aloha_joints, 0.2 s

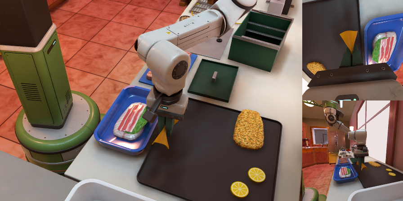R joints 11 59 107 119 125 92 -32, 470 -396 928, 0 0 -100, -98 21 0, 8. Torso joints 563. Base. Camera 497 -942 1559, -9 72 -69, 99 12 0
[0.184, 1.027, 1.871, 2.083, 2.188, 1.602, -0.561, 0.09, 0.563, 0.000, 0.000, 0.000]

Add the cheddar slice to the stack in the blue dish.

[0.160, 0.983, 1.948, 2.214, 2.254, 1.659, -0.666, 0.08, 0.563, 0.000, 0.000, 0.000]
